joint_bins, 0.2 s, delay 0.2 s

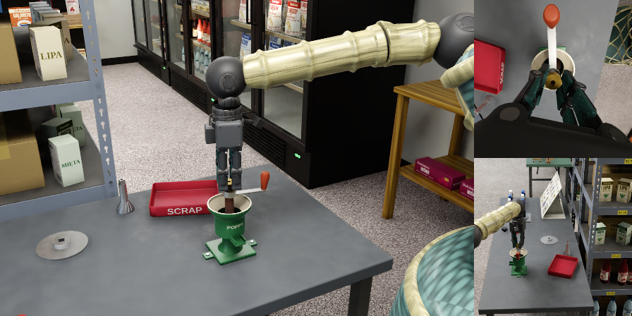R joints 131 30 62 102 -56 -80 -1, 696 -52 192, 0 0 -100, -87 48 0, 25. Torso joints 442. Camera -78 490 664, 74 -54 -41, -59 -80 -1

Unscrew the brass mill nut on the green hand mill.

119 131 140 129 120 121 50 2 129
